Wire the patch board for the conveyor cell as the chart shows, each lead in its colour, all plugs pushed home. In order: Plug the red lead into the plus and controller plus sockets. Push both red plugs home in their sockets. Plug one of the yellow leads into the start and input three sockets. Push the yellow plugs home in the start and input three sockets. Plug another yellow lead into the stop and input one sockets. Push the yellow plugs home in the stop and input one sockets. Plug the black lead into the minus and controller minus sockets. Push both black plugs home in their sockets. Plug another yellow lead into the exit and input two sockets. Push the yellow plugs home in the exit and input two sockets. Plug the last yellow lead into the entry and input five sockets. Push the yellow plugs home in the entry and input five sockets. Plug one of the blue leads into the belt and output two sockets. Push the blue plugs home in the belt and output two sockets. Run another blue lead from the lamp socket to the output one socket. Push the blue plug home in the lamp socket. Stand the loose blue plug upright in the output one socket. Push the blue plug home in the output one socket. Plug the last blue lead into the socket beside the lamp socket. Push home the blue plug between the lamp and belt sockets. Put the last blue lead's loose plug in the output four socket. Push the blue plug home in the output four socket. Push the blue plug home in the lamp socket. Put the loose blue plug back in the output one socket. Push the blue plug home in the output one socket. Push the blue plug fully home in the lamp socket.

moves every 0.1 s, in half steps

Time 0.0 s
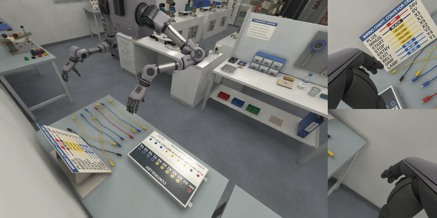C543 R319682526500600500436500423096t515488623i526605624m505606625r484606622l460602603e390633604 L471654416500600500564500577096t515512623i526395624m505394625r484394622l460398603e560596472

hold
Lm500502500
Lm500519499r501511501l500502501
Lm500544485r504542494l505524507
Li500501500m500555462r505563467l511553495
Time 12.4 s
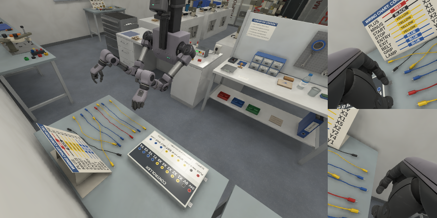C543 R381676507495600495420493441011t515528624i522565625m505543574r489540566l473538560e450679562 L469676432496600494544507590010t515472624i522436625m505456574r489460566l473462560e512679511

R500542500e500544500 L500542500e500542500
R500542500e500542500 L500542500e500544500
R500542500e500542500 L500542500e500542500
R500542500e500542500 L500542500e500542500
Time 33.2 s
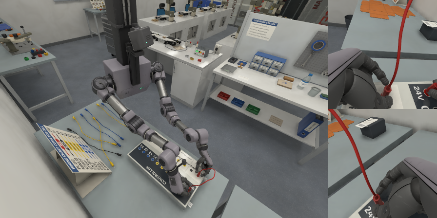C543 R551717320569572505488518402009t515530624i522563626m505543574r489540565l473538559e470687406 L571717342456573448415485551009t515471624i522437625m505456574r489460566l473463559e523691446

R502488499 L501488497
R502476499 L501476497
R502478499 L502478496
hold
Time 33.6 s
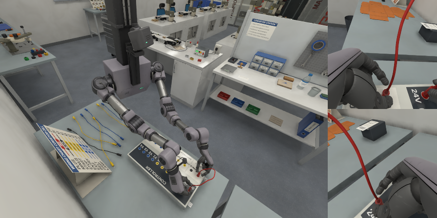C543 R551713320570572505488518402009t515530624i522563626m505543574r489540566l473538559e471686406 L571713342456573448415486551009t515471625i522437625m505456574r489460566l473463559e523689445

hold
Rt500501500i500499500 Lt500498500
Rt500505500i499495500 Lt500494500i499504500
L500500500
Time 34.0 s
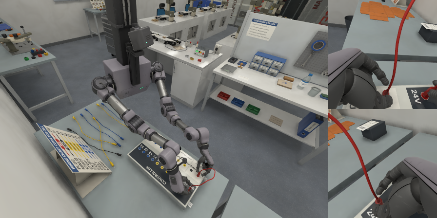C543 R551713320569572505488518402007t515531624i522562626m505543574r489540566l473538559e471686406 L571713342456573448415485551007t515469625i522437625m505456574r489460566l473463559e524689445

Rt500505500i499494500 Lt500494500i499504500
Rt500505500i499494500 Lt500494500i499505500
Rt500505500i499494500 Lt500499500
Rt500500499i499494500 Li499505500
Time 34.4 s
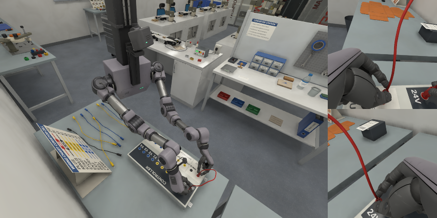C543 R551713320569572505488518402000t515536625i521556626m505543574r489540566l473538559e471686406 L571713342456573448415485551000t515463625i521443626m505456574r489460566l473463559e524689445

Rt501503499i500495498 Lt500501499i499505500
Rt501508497i499492496m500500498r500501498l500500499 Li499505500
Rt501511497m500500497r500500497l500500497 Lt501496499i500502499
Rt501509498i500495498m500500497r500500497 Lt501490498i500505497m500500499r500500499l500500499
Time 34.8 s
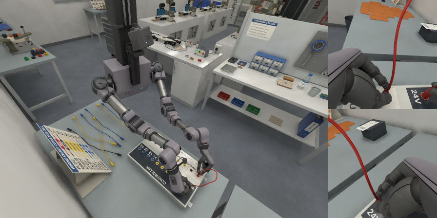C543 R551713320569572505488518402000t515537624i521553625m505544572r489540565l473538558e471686406 L571713342456573448415485551000t515465625i521447626m505456574r489460566l473463559e524689445

Rt501507498i499494498m500500497r500500497 Lm500500497r500500497l500500497
Rm500500497r500500497l500500498 Li500506498
R500506500m500500497r500500497l500500498 L498504501m500500497r500500497
R500512500 L499510503i500507497m500500497r500500497l500500498
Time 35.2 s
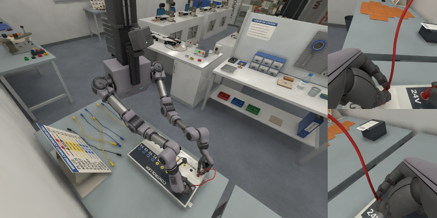C543 R551713320570572505488518402000t515537624i521554626m505544568r489540561l473538555e471686406 L571713342456573448415486551000t515462625i521446626m505456571r489460563l473463557e523689445

R499518503t501507498i499492497m500500497r500501498l500501498 L499516506t501491497i499509496m500500497l500500498
R496522505t501509497i499491496r500501498 L497520507t501489497i499510496m500500497r500500497l500500498
R496524508t500511497i499490496m500500497r500501498l500501498 L496524508t500488496i499511496m500500497r500499497l500500498
R494526509t500512496i499489495m500501498r500501498 L494526509t500486495i499513495m500500497l500499498
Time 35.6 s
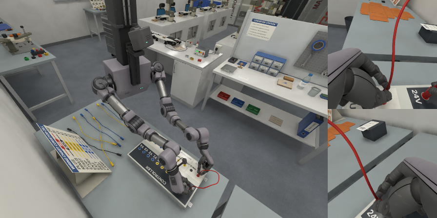C543 R552714319570571504488518402000t516536624i521553625m505544565r488541558l473539553e470687406 L571714342456573447415486551000t517463625i521446625m505456567r489460559l473463554e523691446

R495526511t500514496i499488495m500501498r500501498l500501498 L493526507t500485495i499514494m500500497r500499498l500499498
R497526509t501516495i499486494 L493526507t500484495m500500497r500499498
Rm500501499r500501499l500501499 L494526506i499514494m500499498l500499499
R497518502t501515495r500501499 L498524504r500499499l500499499
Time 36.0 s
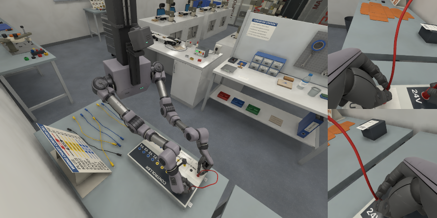C543 R552715320570571504488518402000t516536624i521552625m505545563r488542556l472540551e470688406 L571714342456572447415486551000t517463625i521447625m505456563r488458556l473461552e523691446

R494518502 L499524506
hold
R493518504 L498518508t500484494r500499500l500499499
R493518507 L497516509
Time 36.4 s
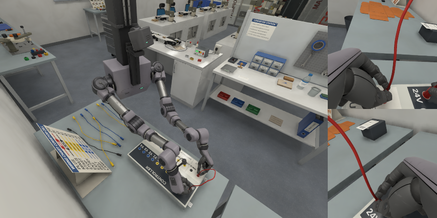C543 R552715319570571505488518402000t516536625i521552625m505545563r488543556l472540551e470688406 L571715342456572447415486551000t516463625i521447625m505455563r488458556l472461552e523691446

hold
hold
hold
hold
R494516506
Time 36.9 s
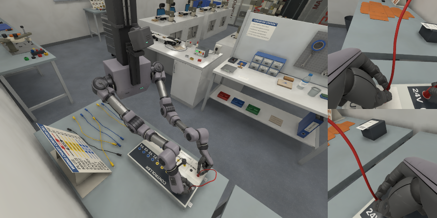C543 R551715319570571505488518402000t516536625i521552625m505545563r488543556l472540551e470688406 L571715342456572447415486551000t516463625i521447625m505455563r488457556l472460551e523691446

R494510506t500513496i499490496m500499501r500500501l500500501 L496510508t500486495i499511495m500500501l500500501
R494504506t500504498i500500499m500499505r500498504l500499504 L496502508t499496498i500501498m500501505r500502504l500501504
R493502507t499495499i501510500m500498508r500497507l500499504 L498500508t499506499i501491500m500499507r500501505l500500506
R492500506501500502500t499492500i501512500m500501507r500499506l501498506 L502498506t499510500i501489500m500501509r500503507l501502507
